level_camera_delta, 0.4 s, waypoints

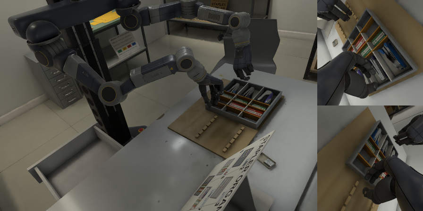R 132 559 695, 10 92 -38, 72 19 66, 16, tips 15 31 124, 24 62 125, 7 62 125, -10 40 66, -21 39 60. L 320 544 847, 50 86 7, 54 -38 76, 16, tips 15 -32 124, 23 -62 126, 6 -62 126, -10 -40 66, -22 -39 59. Base. Camera 1397, -10 61 79, 99 16 0

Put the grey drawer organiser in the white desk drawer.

R499499500500500500499t500500499i500500500m500500500r500500501l500501500 L498498500500500500501t500501500i500500500m500500500r500500500l501500499 B545529500
